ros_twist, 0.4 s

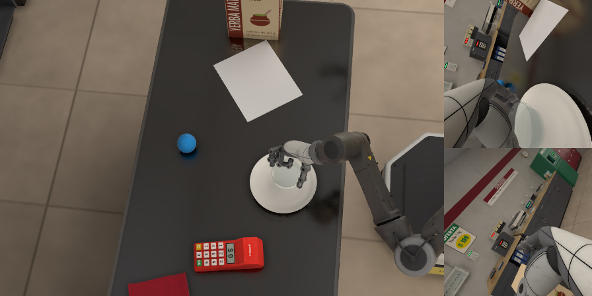R 518 -336 449, 83 55 -4, 55 -83 -12, 104, tips 9 -10 133, 25 112 135, 7 113 135, -11 113 131. L 644 261 77, 27 39 -88, -81 58 0, 87, tips 10 3 134, 25 -103 137, 7 -97 135, -11 -46 60. Camera 614 1000 1872, 12 -40 -91, -99 -13 -7

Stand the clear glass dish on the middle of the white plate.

right_twist: {linear: {x: 0.000, y: 0.000, z: 0.000}, angular: {x: 0.00, y: 0.00, z: 0.00}}
right_gripper: {position: 0.104}
right_thumb: {thumb_x: 0.000, thumb_y: 0.000, thumb_z: 0.000}
right_index: {index_x: 0.000, index_y: 0.000, index_z: 0.000}
right_middle: {middle_x: 0.000, middle_y: 0.000, middle_z: 0.000}
right_ring: {ring_x: 0.000, ring_y: 0.000, ring_z: 0.000}
left_twist: {linear: {x: 0.004, y: 0.018, z: -0.047}, angular: {x: 0.00, y: 0.00, z: 0.02}}
left_gripper: {position: 0.072}
left_thumb: {thumb_x: 0.000, thumb_y: 0.000, thumb_z: 0.000}
left_index: {index_x: 0.000, index_y: 0.000, index_z: 0.000}
left_middle: {middle_x: 0.000, middle_y: 0.000, middle_z: 0.000}
left_ring: {ring_x: 0.000, ring_y: 0.000, ring_z: 0.000}
